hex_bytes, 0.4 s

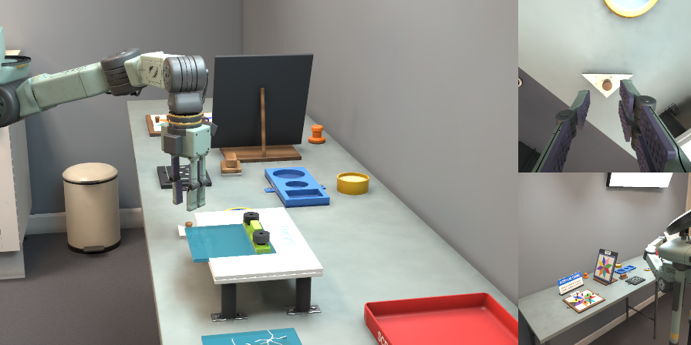R -140 509 1451, -1 100 1, 82 1 -58, 34. Base. Camera 589, 0 30 95, 100 -1 0

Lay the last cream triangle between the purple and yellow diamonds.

7E781E8597FF7FA820B6F800800800
